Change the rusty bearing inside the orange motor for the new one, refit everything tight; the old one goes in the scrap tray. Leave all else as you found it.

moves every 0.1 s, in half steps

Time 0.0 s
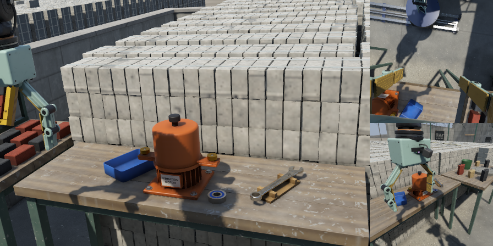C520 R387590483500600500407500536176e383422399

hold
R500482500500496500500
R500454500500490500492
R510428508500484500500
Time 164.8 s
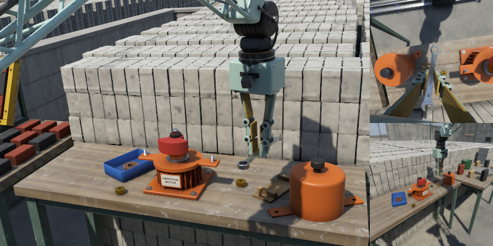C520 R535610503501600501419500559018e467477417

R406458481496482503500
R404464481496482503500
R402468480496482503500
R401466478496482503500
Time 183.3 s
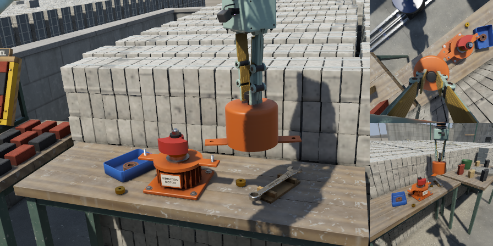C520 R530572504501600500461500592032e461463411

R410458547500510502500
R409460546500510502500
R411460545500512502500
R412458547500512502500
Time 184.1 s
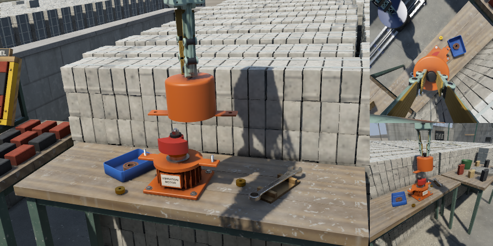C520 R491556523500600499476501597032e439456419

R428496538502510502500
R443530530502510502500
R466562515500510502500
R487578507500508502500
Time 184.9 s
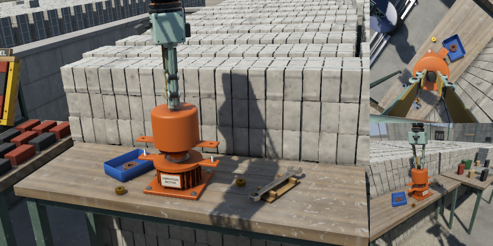C520 R481582528500600500485500599032e434461425

R500534498
R500514500
R500498500
hold
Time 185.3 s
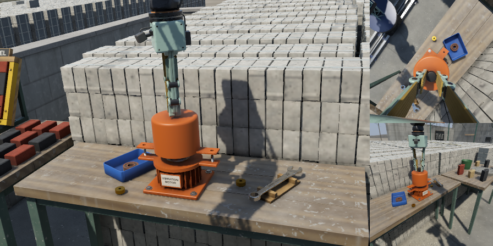C520 R481586528500600500485500599032e435463426

hold
hold
R500502500500502500500
R500510500
R500518500
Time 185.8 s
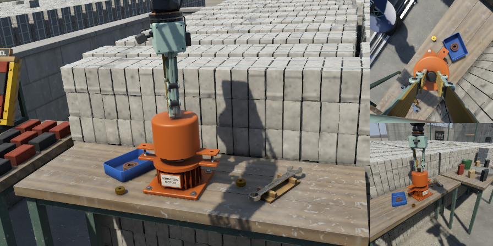C520 R481587528500600500485500599032e435464427

R500522500
R500524500
R500524498
R500514498
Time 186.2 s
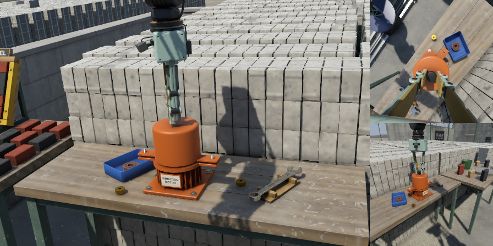C520 R481593528500600500485500599032e436466428

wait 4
R500498500
R500500500
hold
hold
R500504500500500500520
hold
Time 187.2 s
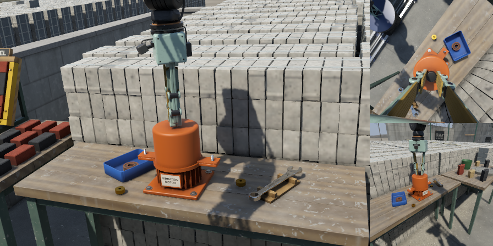C520 R481593528500600500485500599032e436466428

hold
hold
hold
hold
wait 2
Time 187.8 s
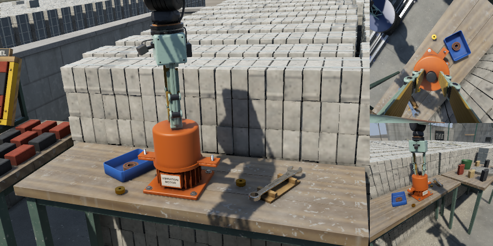C520 R481594528500600500485500599052e436466428

R500468500
R500434500
R500412500500498500500
R506422499500494500500
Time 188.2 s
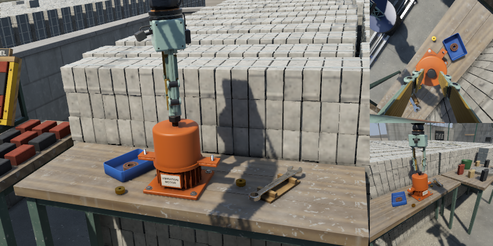C520 R481583528500600500485500599052e435462426

R527446494500492500500
R550474487498492500497
R569514486498494500500
R576544484498494500500
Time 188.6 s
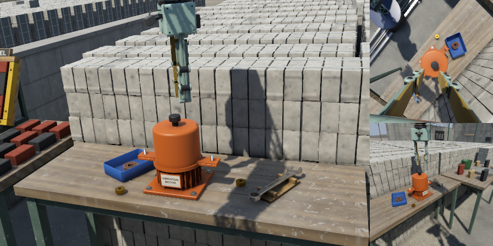C520 R490576526500600500480500598049e439462424

R584560480500492500500
R588564480500490500500
R588562480502490500500
R586564482502492498497
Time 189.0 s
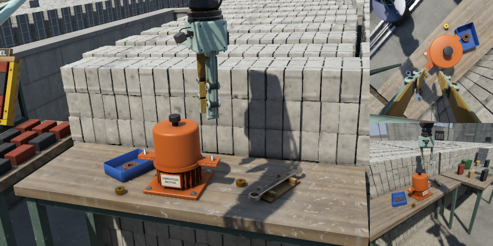C520 R508589522499600499473500596049e451473425

R584568480502492498500
R578576482502490498500
R561588487502490498500
R537598492502490498500
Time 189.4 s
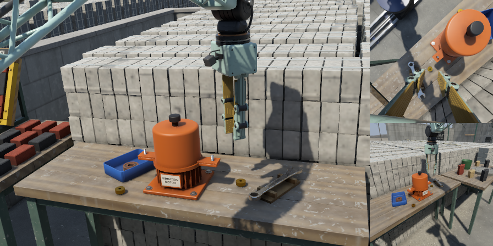C520 R524605519498600500466500594046e462486426

R516606497501490496500
R506606499501492496497
R500592502502494498500
R500572500502494498500
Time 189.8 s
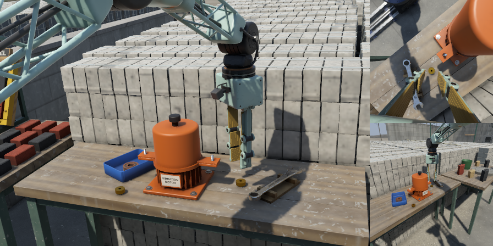C520 R526627519499600499461500592043e465497429

R500540500
R498516500
R500502500
R500500500
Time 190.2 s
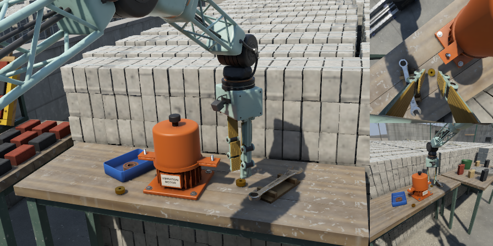C520 R526632518500600500459500591043e466499430

hold
hold
R500520500
R500540500
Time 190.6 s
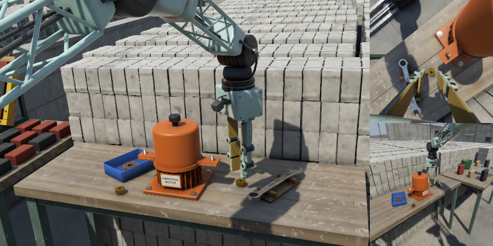C520 R526633518500600500459500591043e466499430

R500550500
R498540500
R500522500
R500510500
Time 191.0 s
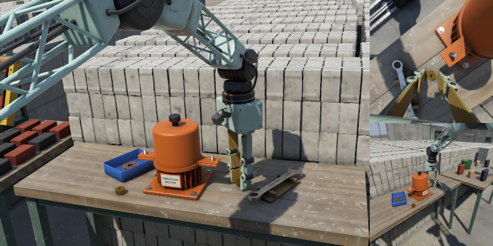C520 R526642519500600500459500591043e467504432

hold
R500498500500500500460
R500500500500500500460
R500500500500500500460
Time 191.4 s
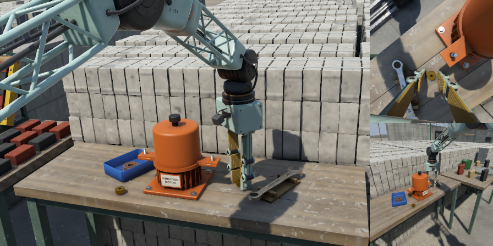C520 R526642518500600500459500591039e467504431

R500500500500500500461
hold
hold
hold
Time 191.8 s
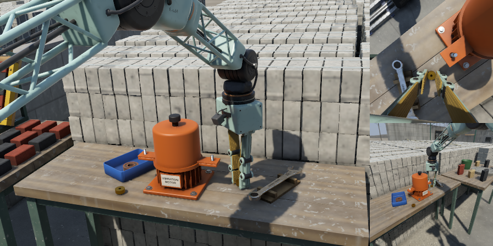C520 R526642518500600500459500591027e467504431

hold
R500468500500496500500
R498432500500492500500
R492400500500488500500
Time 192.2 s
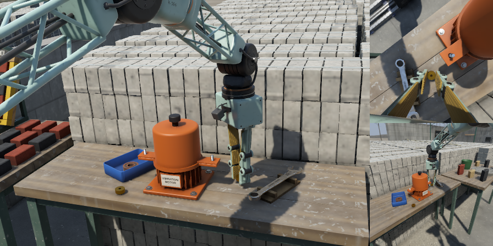C520 R526635518500600500457500590027e466500430

R482396500498486500500
R465396499498484500500
R449400500498484500500
R437420501498486502500
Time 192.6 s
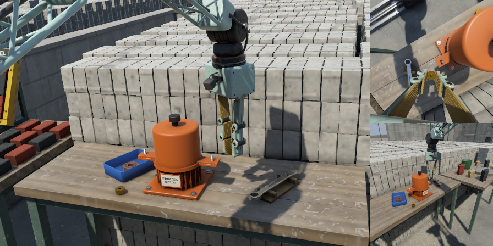C520 R520613518501600501447499585027e459483426

R435440501496488503500
R443478500496488503500
R453512500496490503500
R473540499498492502500
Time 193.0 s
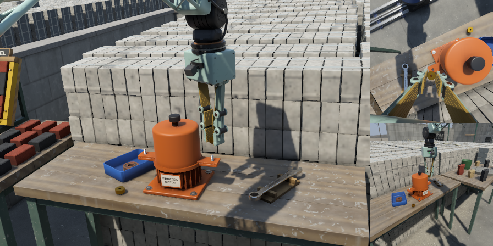C520 R507607518501600500440500580027e452474426

R492544502500494502500
R500532500
R500514500
R500500500
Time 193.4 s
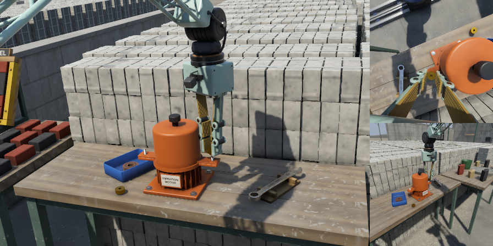C520 R506614518500600500438500578027e452477427

hold
hold
hold
hold
hold
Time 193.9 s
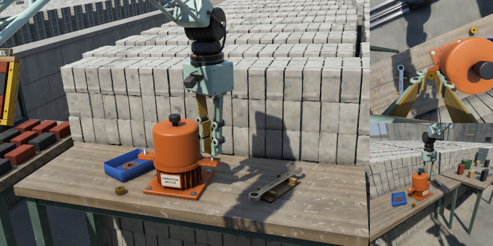C520 R506614518500600500438500578027e452477427

R500504500
R498508500
R498512500
R500514500
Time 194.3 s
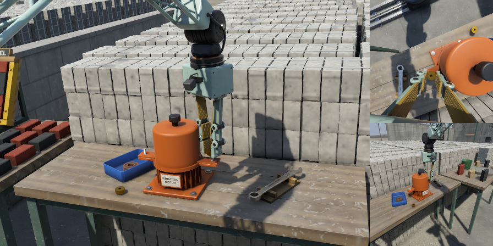C520 R506616518500600500438500578027e452478427

R500518500
R500518500500504500500
R500510500500532500500
R500504498500564500500
